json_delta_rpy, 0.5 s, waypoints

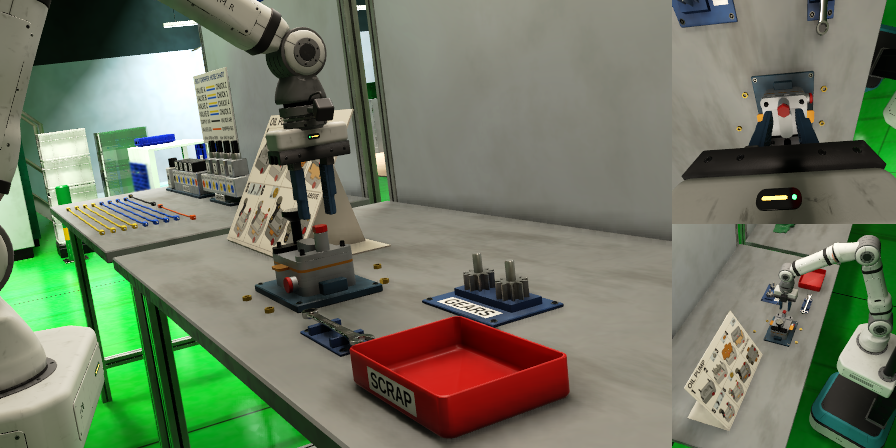R 515 145 136, 0 0 -100, -97 -26 0, 32. Camera 355 -971 301, 16 97 -17, 97 -18 -13

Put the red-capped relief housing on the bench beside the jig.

{"arm": {"position": {"x": -0.3, "y": 0.6, "z": -31.9}, "rotation": {"roll": 0.0, "pitch": 0.0, "yaw": -0.1}}}
